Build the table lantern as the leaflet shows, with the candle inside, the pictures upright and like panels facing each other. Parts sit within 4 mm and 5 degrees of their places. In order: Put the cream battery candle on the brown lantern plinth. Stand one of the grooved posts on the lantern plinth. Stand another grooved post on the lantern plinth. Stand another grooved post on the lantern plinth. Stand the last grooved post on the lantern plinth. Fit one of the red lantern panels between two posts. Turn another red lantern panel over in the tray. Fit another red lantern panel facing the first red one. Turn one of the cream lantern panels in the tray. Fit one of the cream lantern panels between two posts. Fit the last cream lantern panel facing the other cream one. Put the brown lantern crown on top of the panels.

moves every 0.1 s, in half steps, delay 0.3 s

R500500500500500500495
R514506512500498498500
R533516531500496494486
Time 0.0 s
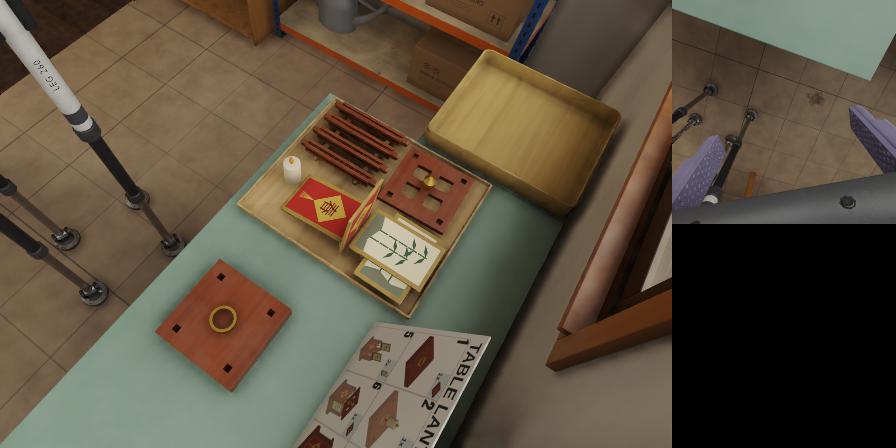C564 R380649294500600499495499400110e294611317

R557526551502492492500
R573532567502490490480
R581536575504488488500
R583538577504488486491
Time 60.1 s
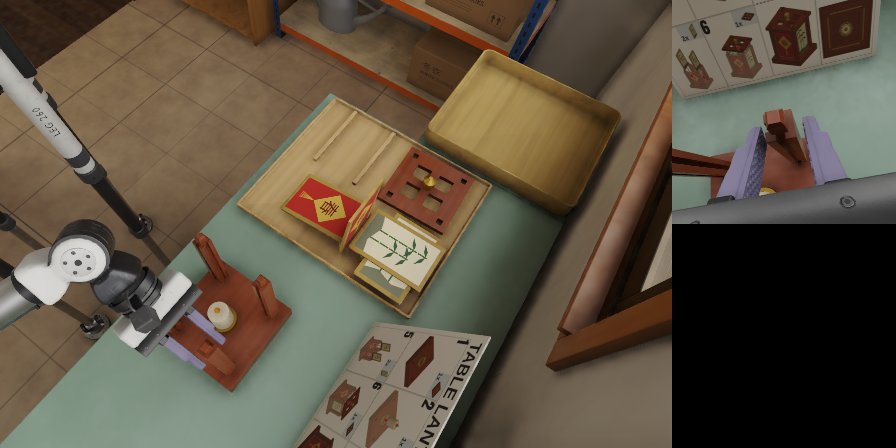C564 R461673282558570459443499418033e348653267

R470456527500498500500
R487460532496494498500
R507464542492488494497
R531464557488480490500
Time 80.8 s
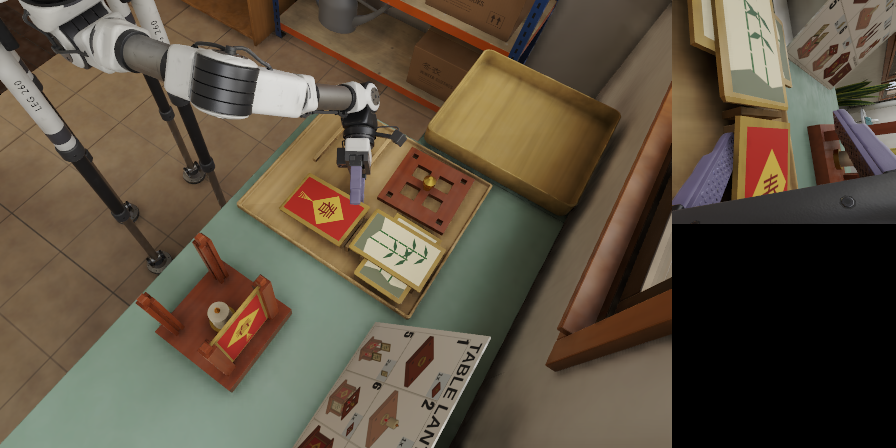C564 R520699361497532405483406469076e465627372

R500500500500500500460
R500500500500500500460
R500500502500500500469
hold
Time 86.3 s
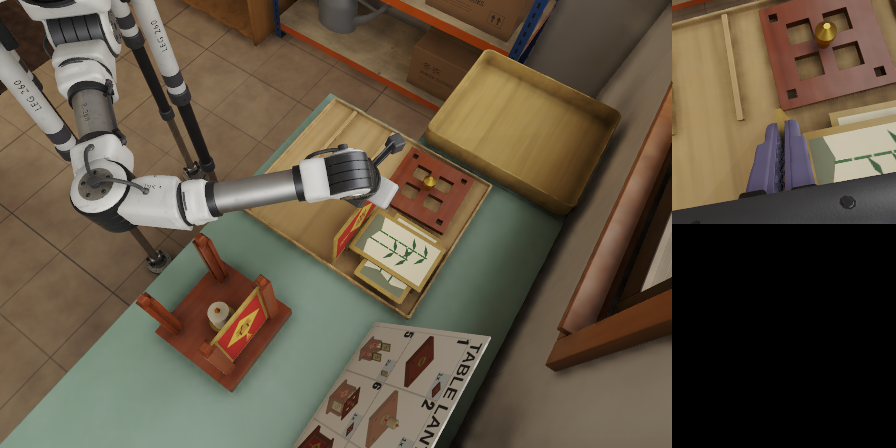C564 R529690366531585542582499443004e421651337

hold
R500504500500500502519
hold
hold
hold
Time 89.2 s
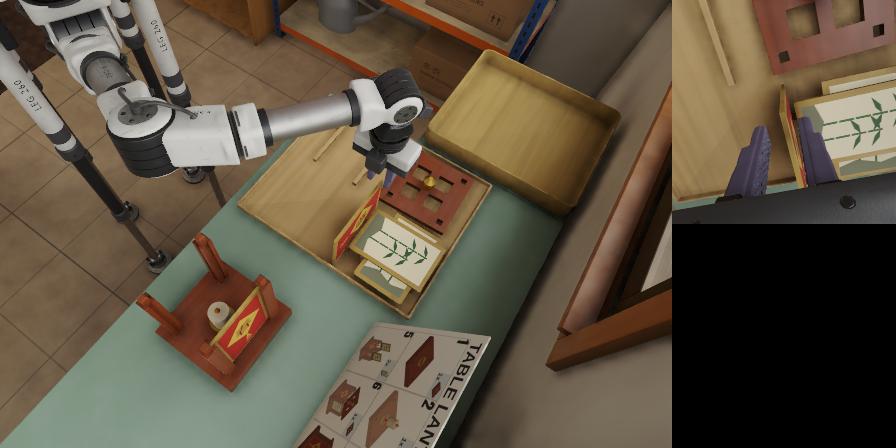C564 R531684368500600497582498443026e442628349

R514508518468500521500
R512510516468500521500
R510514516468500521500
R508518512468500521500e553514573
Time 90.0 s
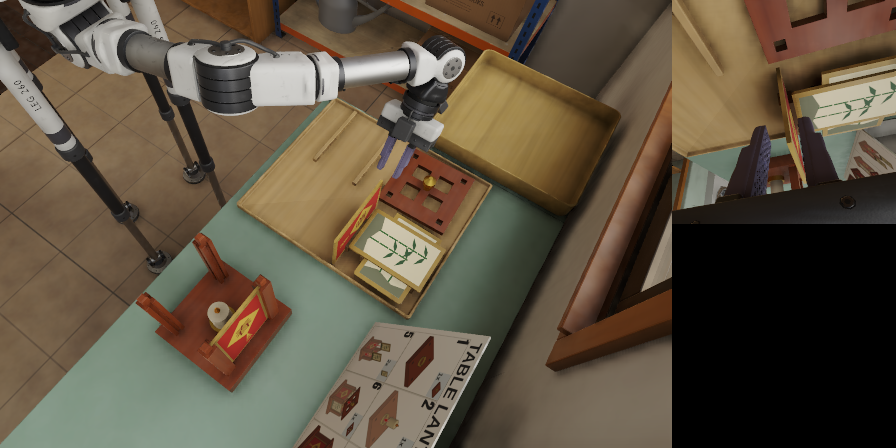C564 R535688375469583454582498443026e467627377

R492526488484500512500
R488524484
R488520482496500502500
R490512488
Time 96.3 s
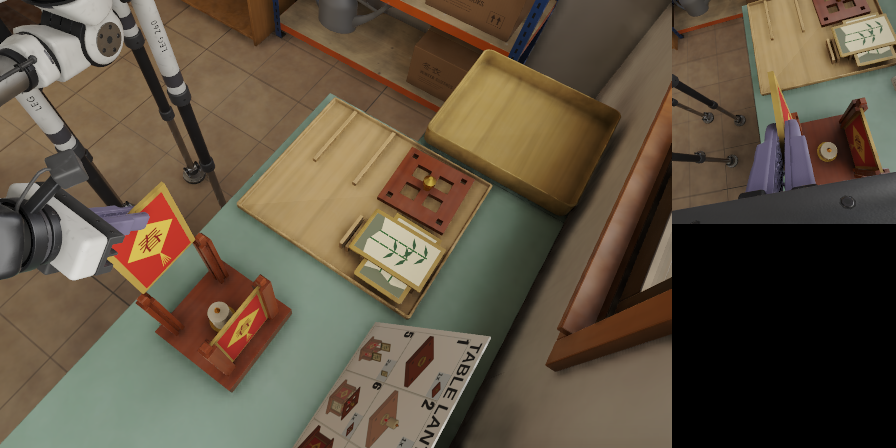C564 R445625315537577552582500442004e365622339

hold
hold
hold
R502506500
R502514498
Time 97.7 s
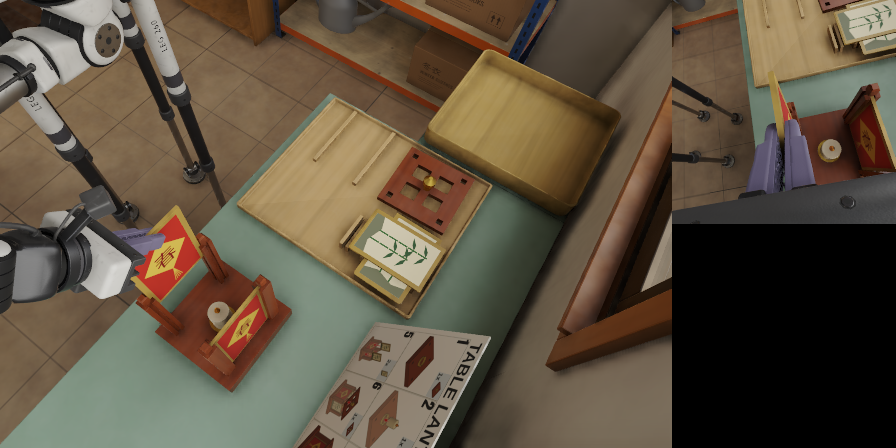C564 R446642315536577552582500442004e360630339

R500572500e488536502
R500560500
R500550500
R500536500
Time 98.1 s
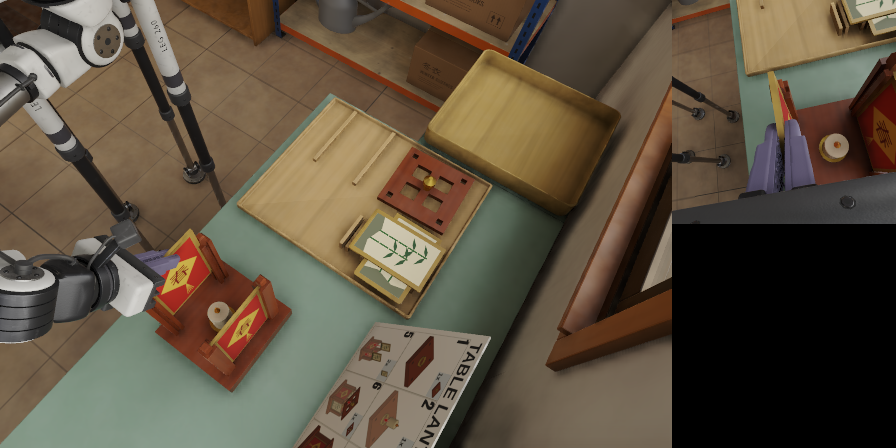C564 R445660315536577552582500442004e356640339

R500526500500500498500
R500514500
hold
hold
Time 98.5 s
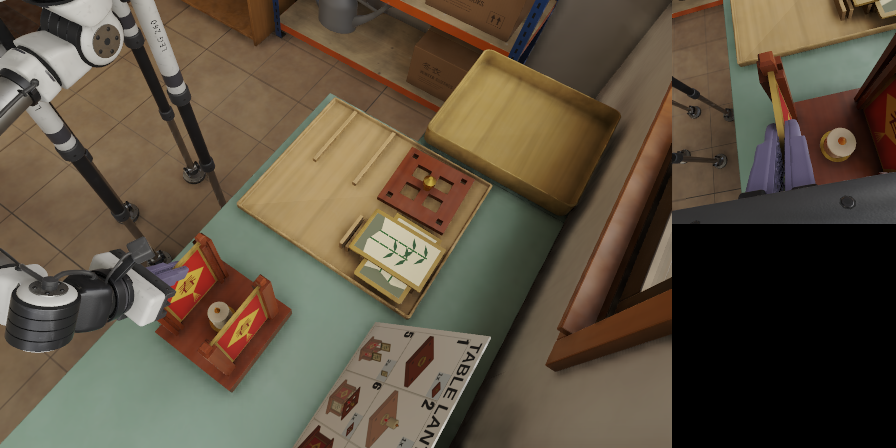C564 R445671315536577552582500442004e355645339

R500504500500500500519
hold
hold
hold
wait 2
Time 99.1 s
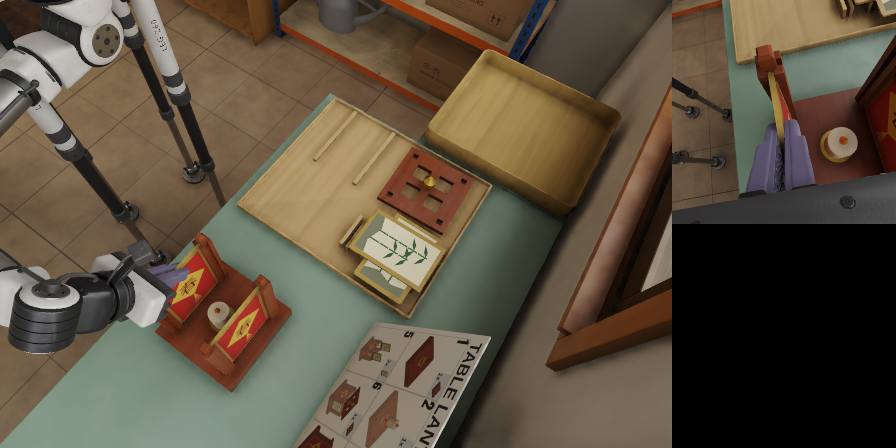C564 R445672315537577552582500443004e354647340

hold
hold
R490480484
R482460472
R484454472500502500500
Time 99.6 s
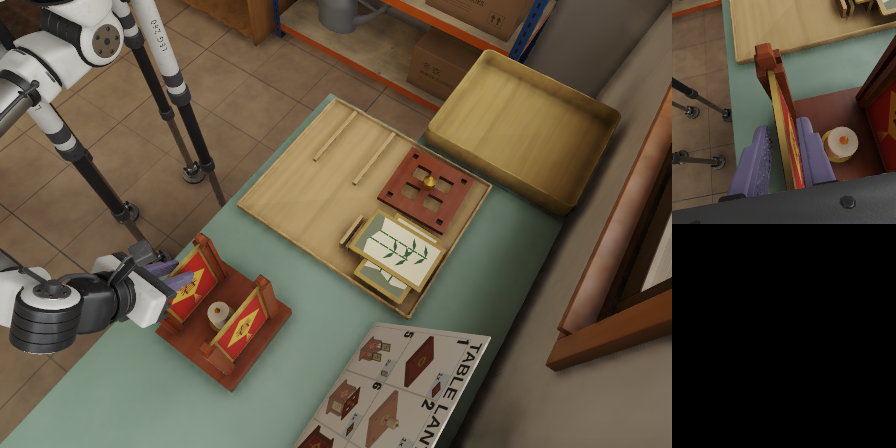C564 R445673315537577552582500443023e354647340

R496460480496504502511
R520462490490510502500
R546462501484516502525
R574460513478520502500
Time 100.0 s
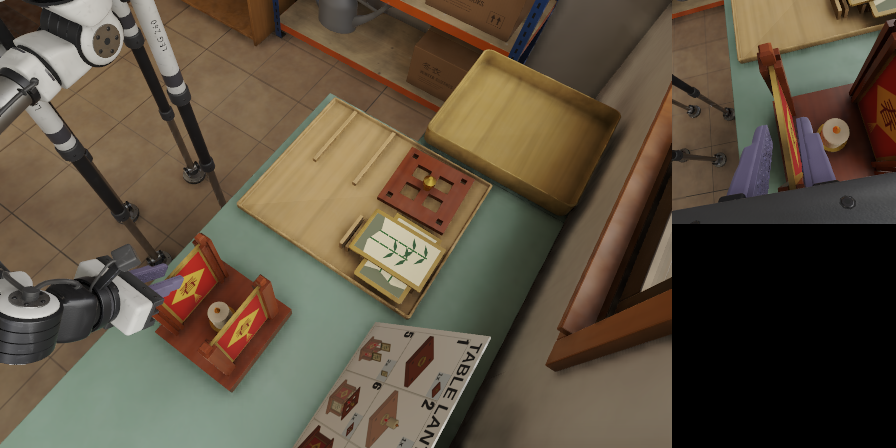C564 R443667310537577552581500442023e355643339

R592462522474524504540
R598470526472528504500e522438502
R596480528472528504530
R593490530472528504500
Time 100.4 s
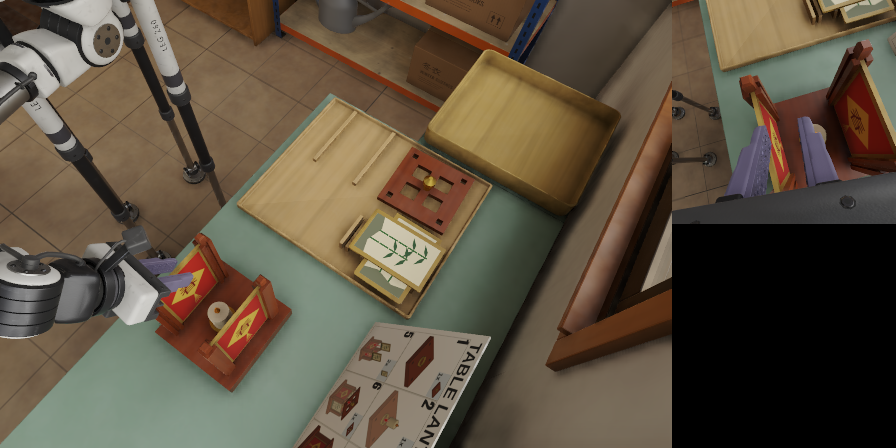C564 R451659310541582540575494434033e357636339

R591500530470528503515
R588514528470528503500
R581524529470528503511e556460499
R577532529470528505500e568486489
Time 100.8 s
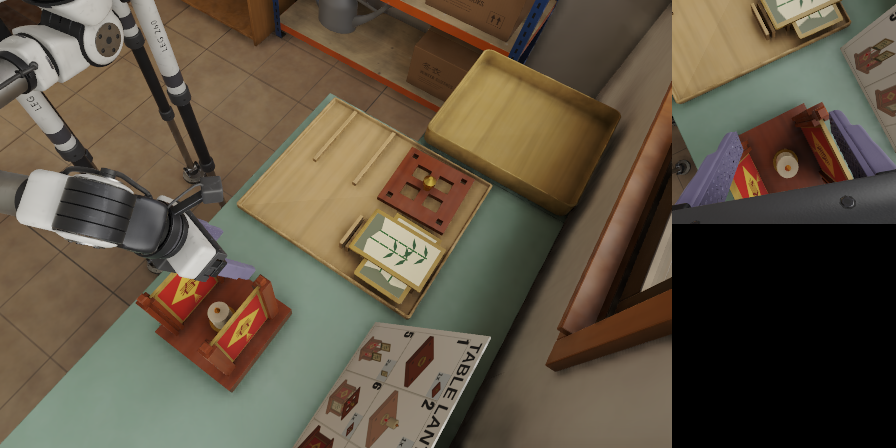C564 R472654316543589514562482423077e364624339

R575536531470526505508e580502485
R573540533470526505500e588514484
R569542535470526503500e596508492
R563544537470526503500e602512496
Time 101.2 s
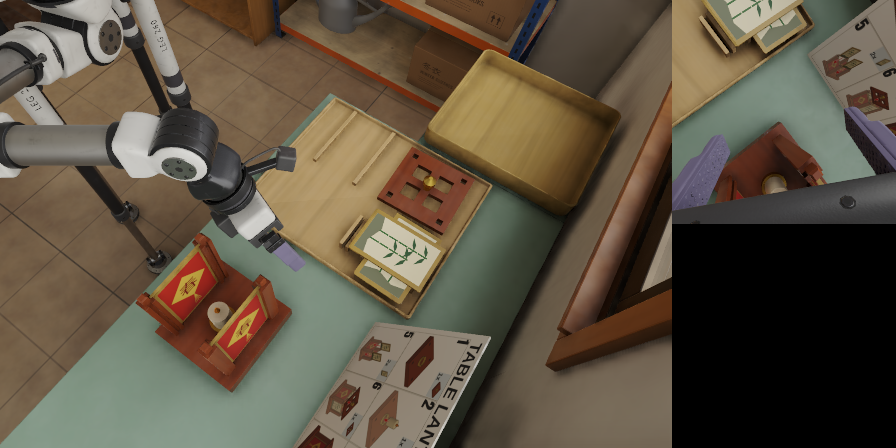C564 R489658322540590486547466418102e375616339

R559544539470526503500e610508504
R559544543470528503500e618498516
R555544547470528503500e624494528
R553542551470526501500e625502536
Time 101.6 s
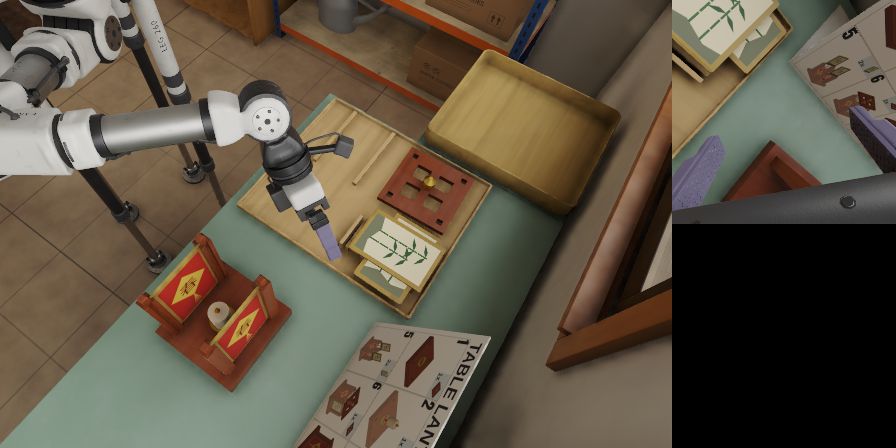C564 R504666329532586460533450420110e395618337

R549538555470526501500
R547536559468526501500
R545534565468526501500e629516570
R545532571470524499500e623520580
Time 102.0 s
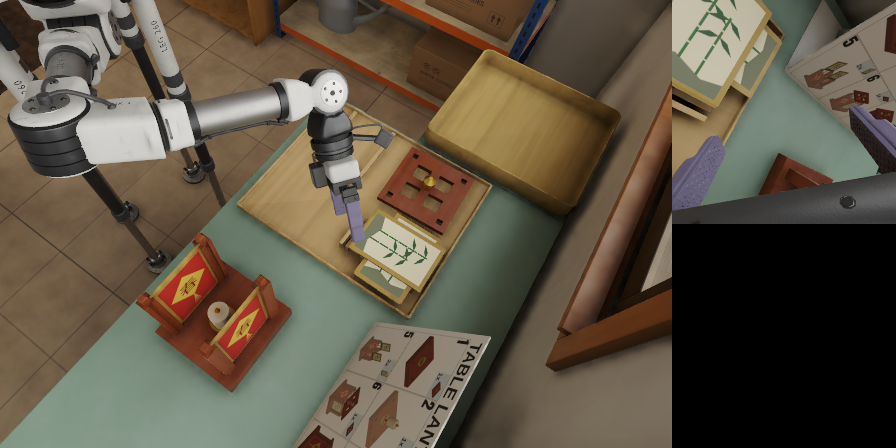C564 R516675339521575437518434428110e420618341

R541528575470524497500e613532584
R535530569470524497500e602526594
R531532557474522500500e586522594
R523528532480516500500e559520571
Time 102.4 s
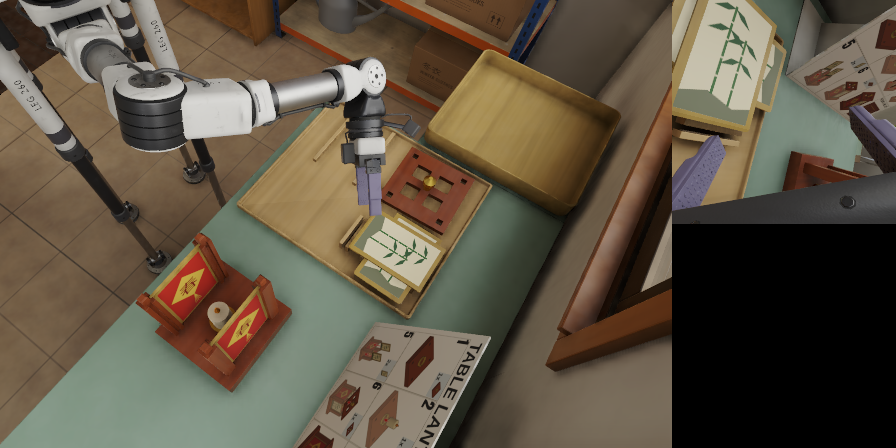C564 R525682352507558419506419442110e447621355

R514530512488510500500e533524541
R506528492494504498500
R502522484
R498512486500500500500
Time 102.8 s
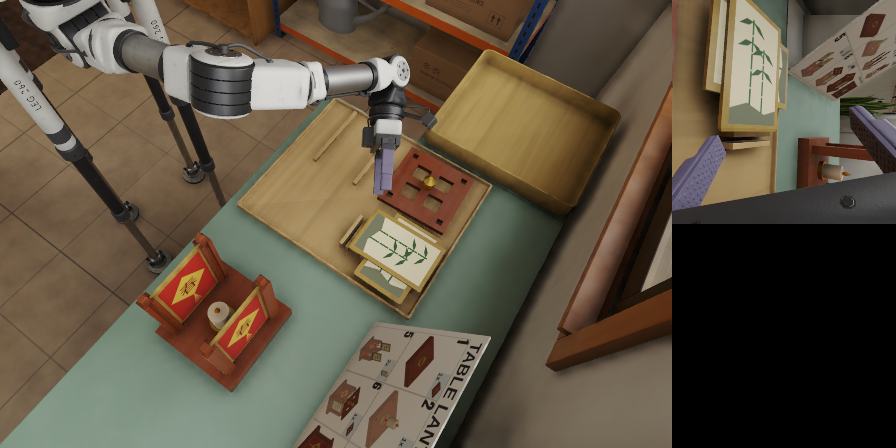C564 R532688364495542410497409458110e465627373

hold
hold
hold
R496514484
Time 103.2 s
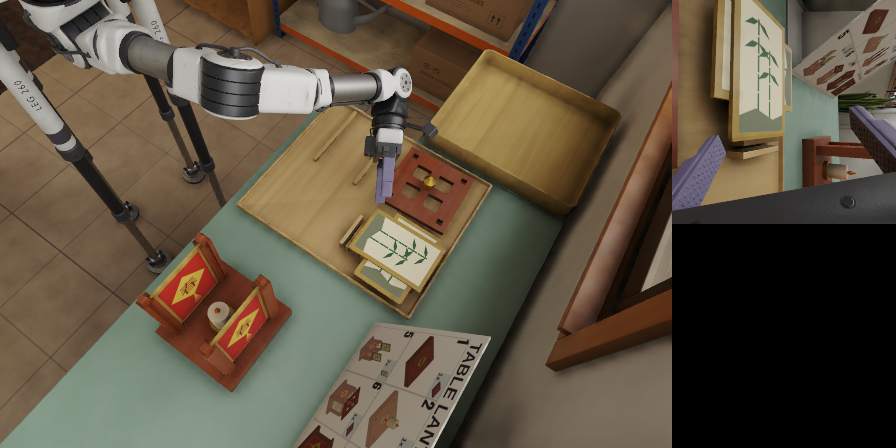C564 R533693361493540409495408460110e467630374

R495528468
R495528460
R497516462
R497508468
R496506474
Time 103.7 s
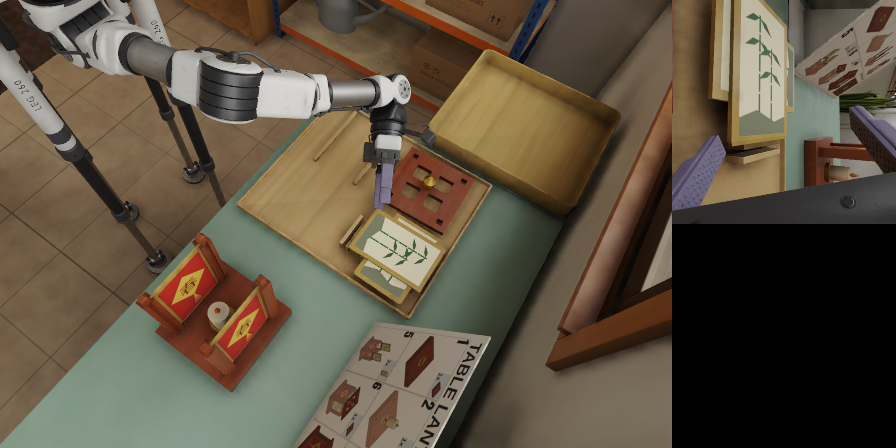C564 R532695358493540409495408460110e466631373

R498502484
hold
hold
R500500500500500500460
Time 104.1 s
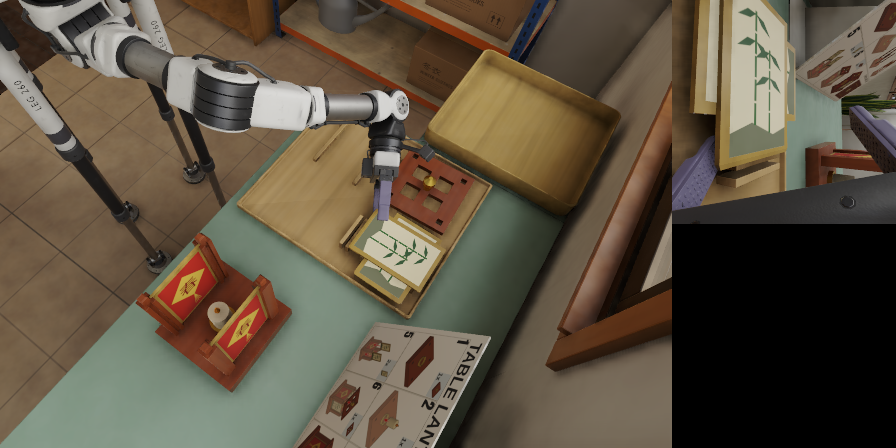C564 R531698351493540409496408460110e464632370

R500500500500500500460
R500500500500500500460
hold
R500500500500500500460
R500500500500500500460
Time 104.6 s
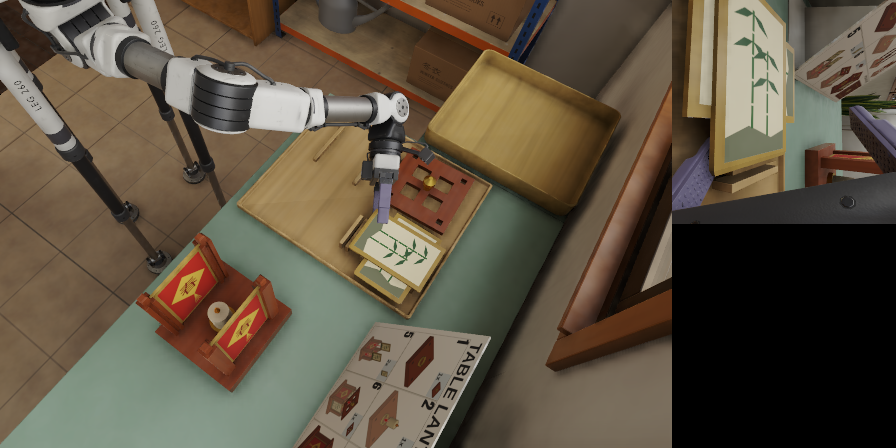C564 R531698351493540409496408460109e464632370

R500500500500500500460
R500500500500500500460
R500500500500500500460
R500500500500500500466
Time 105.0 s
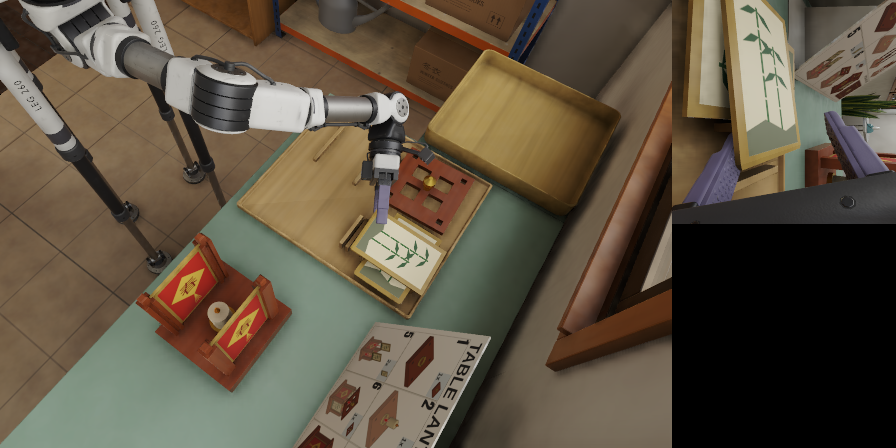C564 R531698351493540409496408460063e464632370

hold
hold
R500508504502498502500
hold
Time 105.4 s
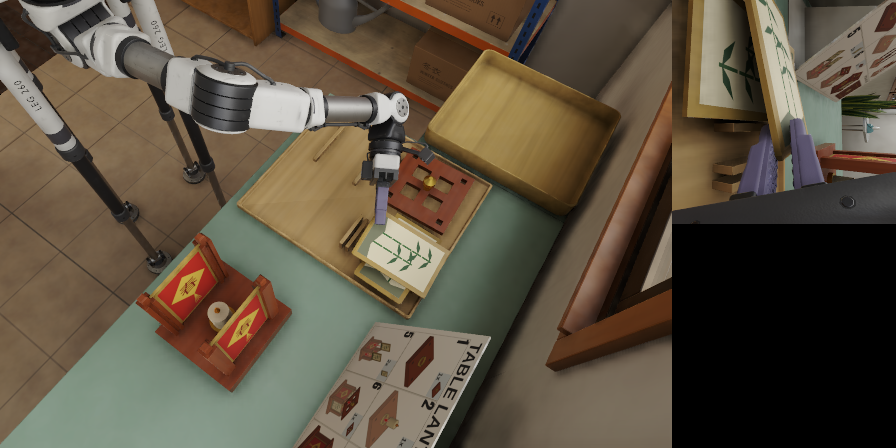C564 R531698350493540409496408460008e464632370

hold
hold
hold
hold
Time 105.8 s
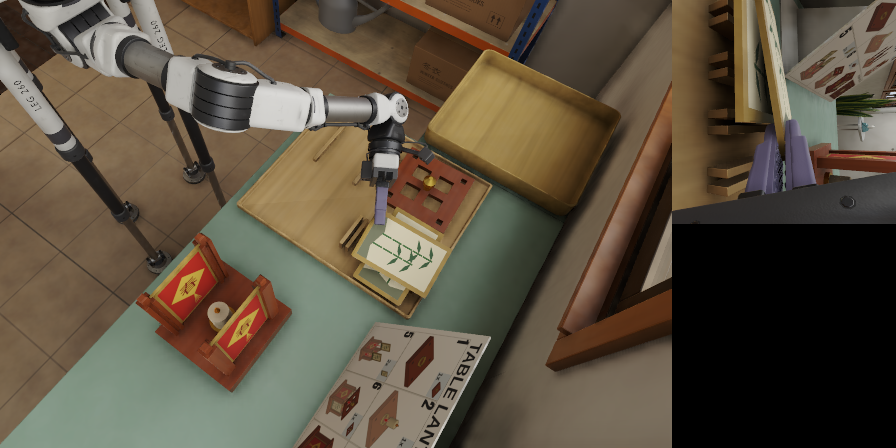C564 R531697350493536407494407464004e464632370

hold
R504482504
R504458504512496504500
R500446498512492502500
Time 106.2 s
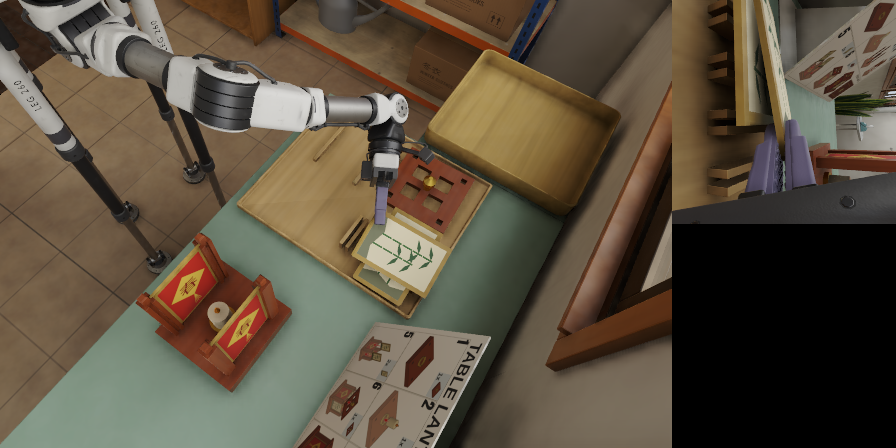C564 R531697350493536407494407464004e464632370

R492452488514488500500
R488460480520480500500
R484468474524476500500
R480474474526474500500e419460441
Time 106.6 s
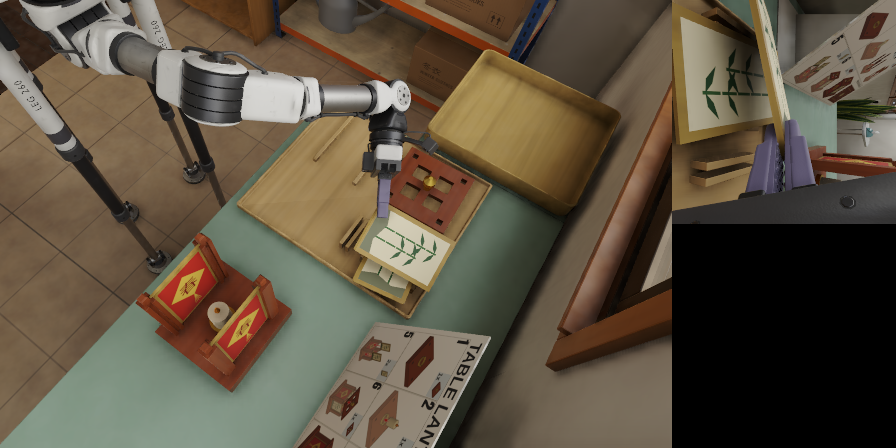C564 R531689350496542409497409458004e461626368

R480478474528472500500e411488430
R480480476530472501500e407516424
R480482476530472501500e409518434
R480482478528472500500e413506450
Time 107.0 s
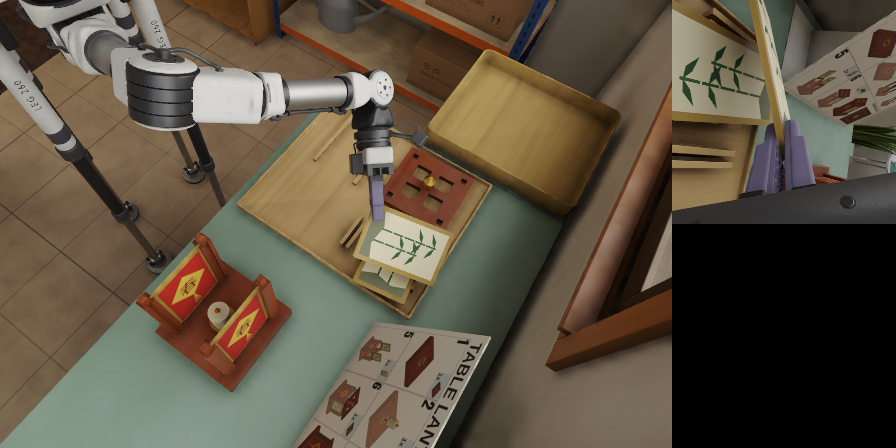C564 R528683345511558419507418443004e448616358

R480482482528472500500
R480484484530472503500
R482488486530472503500
R484492488530474503500
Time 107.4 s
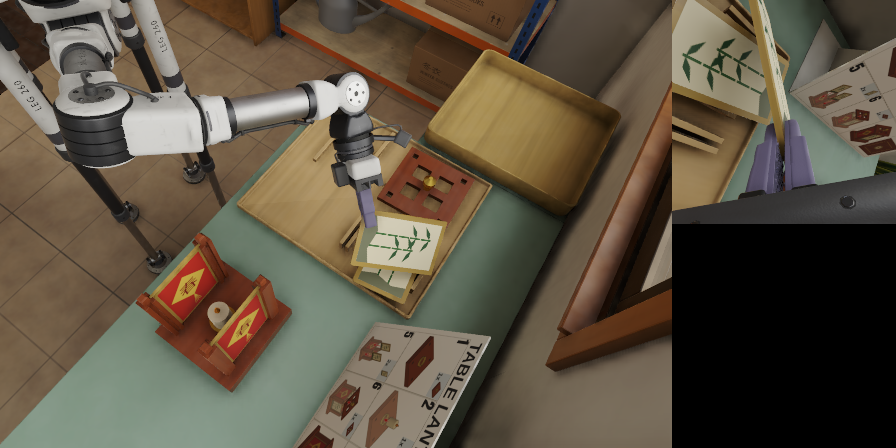C564 R523679340525573436521432430004e429618345

R484494492528474502500
R486498496528472504500
R486500498530472505500
R488504500530474505500
